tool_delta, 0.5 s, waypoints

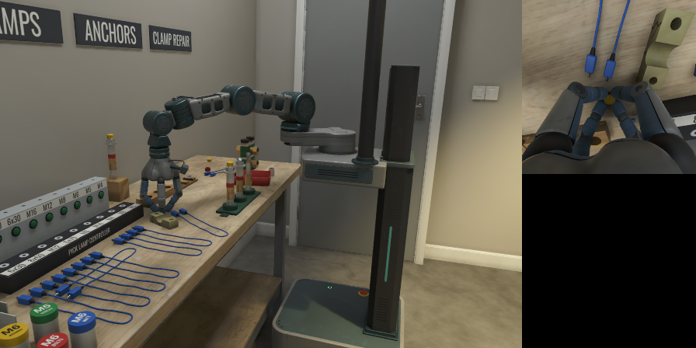R -300 434 1222, 0 100 0, -97 0 -24, 16, tips 0 -16 157, 18 0 157, 0 19 157, -17 0 157. Base. Camera 452, 0 26 97, 100 -1 0

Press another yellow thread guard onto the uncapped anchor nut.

R494468471500500497485t500505498i490500495m500490495r509500496 B500500500
